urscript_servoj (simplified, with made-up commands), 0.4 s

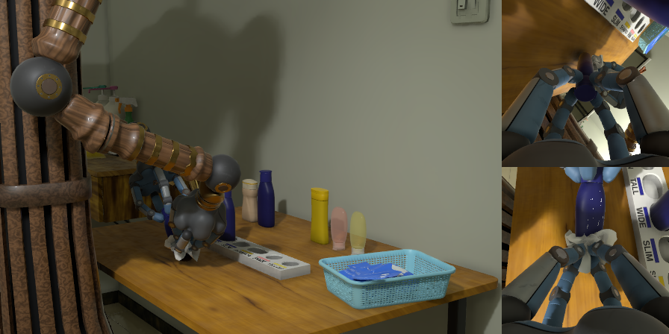R joints -10 -34 4 102 51 -74 29, 216 -49 54, -6 72 -70, 74 -44 -51, 0, tips 0 -10 181, 13 3 182, 2 9 180, -11 -3 180. L joints -16 -40 10 108 62 -70 158, 217 70 101, 5 -77 -63, 99 -4 13, 24, tips 0 22 178, 22 3 180, 4 -22 177, -21 -3 178. Torso joints 573. Camera -340 -1623 495, 42 90 -15, 91 -42 -1
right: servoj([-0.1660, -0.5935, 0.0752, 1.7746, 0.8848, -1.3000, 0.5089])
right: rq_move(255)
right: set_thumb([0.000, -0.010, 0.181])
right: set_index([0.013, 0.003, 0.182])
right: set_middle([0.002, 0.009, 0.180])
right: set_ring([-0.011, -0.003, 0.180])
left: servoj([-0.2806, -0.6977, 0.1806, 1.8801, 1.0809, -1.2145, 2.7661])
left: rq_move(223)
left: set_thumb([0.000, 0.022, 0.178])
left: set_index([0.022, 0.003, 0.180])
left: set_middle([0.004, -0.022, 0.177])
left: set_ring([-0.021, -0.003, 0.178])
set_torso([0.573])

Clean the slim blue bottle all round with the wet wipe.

right: servoj([-0.1647, -0.6295, -0.0649, 1.9181, 0.6360, -1.2585, 0.7374])
right: set_thumb([0.000, 0.023, 0.159])
right: set_index([-0.030, 0.000, 0.149])
right: set_middle([0.000, -0.029, 0.149])
right: set_ring([0.029, 0.000, 0.149])
left: servoj([-0.3244, -0.7030, 0.1882, 1.8758, 1.1058, -1.1833, 2.6053])
left: rq_move(242)
left: set_thumb([0.000, -0.003, 0.163])
left: set_index([-0.018, 0.000, 0.152])
left: set_middle([0.000, 0.011, 0.156])
left: set_ring([0.013, 0.000, 0.154])
set_torso([0.572])
